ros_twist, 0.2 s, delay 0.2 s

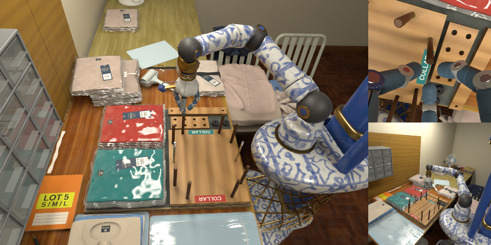R 495 -112 193, 0 1 -100, -31 -95 -1, 22, tips 0 -19 147, 16 10 147, -16 9 147. Base. Camera 609 549 856, -12 -66 -74, -99 11 5

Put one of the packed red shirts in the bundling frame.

twist: {linear: {x: 0.101, y: 0.201, z: 0.001}, angular: {x: -0.02, y: 0.00, z: 1.10}}
gripper: {position: 0.009}
thumb: {thumb_x: 0.000, thumb_y: 0.012, thumb_z: 0.000}
index: {index_x: -0.011, index_y: -0.006, index_z: 0.000}
middle: {middle_x: 0.012, middle_y: -0.006, middle_z: 0.001}
cmd_vel: {linear: {x: 0.000, y: 0.000}, angular: {z: 0.00}}
